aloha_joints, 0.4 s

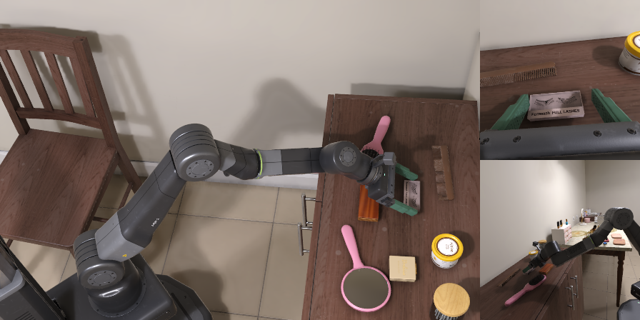R joints 18 52 60 -53 27 -113, 789 -369 829, 57 -57 -59, -71 -71 -1, 96. Torso joints 214. Camera 45 -933 2199, 27 54 -80, 81 -57 -11
[0.323, 0.916, 1.043, -0.926, 0.465, -1.978, 0.87, 0.214]

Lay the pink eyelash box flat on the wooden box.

[0.324, 0.929, 1.052, -0.955, 0.452, -1.950, 0.83, 0.214]
